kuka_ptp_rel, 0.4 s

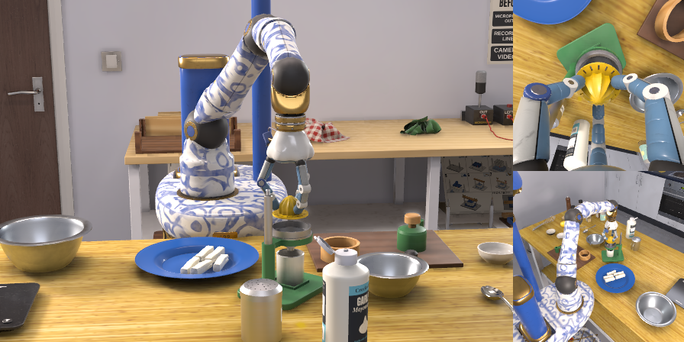R joints -42 38 -41 76 25 75 -83, 570 158 182, 0 0 -100, 11 99 0, 41, tips 0 -29 147, 24 14 147, -25 14 146. Torso joints 580. Base. Camera 2168 -21 641, -97 7 -24, 7 100 -1

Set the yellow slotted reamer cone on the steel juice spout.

PTP_REL {A1 0.09, A2 0.45, A3 0.56, A4 1.08, A5 0.16, A6 -1.50, A7 -0.64}
GRIP(26.1)
